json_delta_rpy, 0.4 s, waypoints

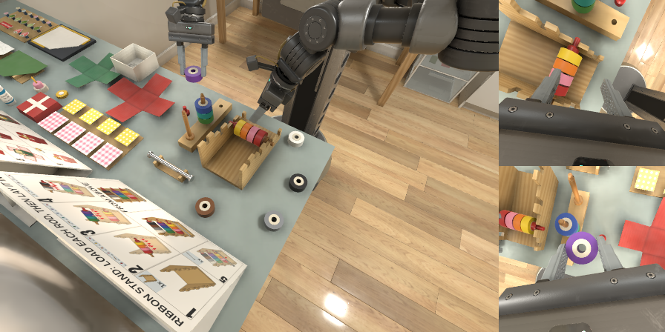R 498 -158 986, 39 22 -89, 50 -87 0, 48. L 463 44 933, 12 -40 -91, -96 -27 -1, 66. Camera 903 304 1437, -45 -29 -84, -58 81 3

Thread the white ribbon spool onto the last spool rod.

{"right": {"position": {"x": -0.1, "y": 36.4, "z": 2.4}, "rotation": {"roll": 0.2, "pitch": -0.1, "yaw": 0.1}, "grip": 0.34}, "left": {"position": {"x": -43.7, "y": 94.4, "z": -27.9}, "rotation": {"roll": -1.7, "pitch": -0.1, "yaw": -19.3}}}
